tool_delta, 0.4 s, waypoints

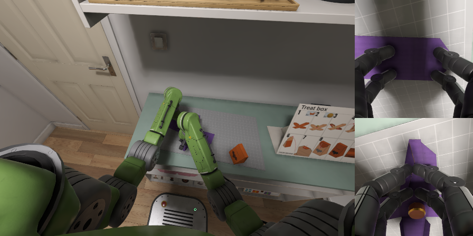R 60 691 334, 6 99 12, -91 0 42, 0, tips 18 -8 150, 18 6 149, -18 8 146, -18 -9 147. L -21 702 466, 0 100 0, -90 0 44, 49, tips 18 32 146, 18 -33 147, -18 -33 147, -18 33 147. Base. Camera 1523, 0 81 59, 100 0 0

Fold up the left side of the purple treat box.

R501502489500491500500t500503499i500491497m500500500r500502500 L501499505500500500505t500501500i500497501m500500500r500501501 B500500500
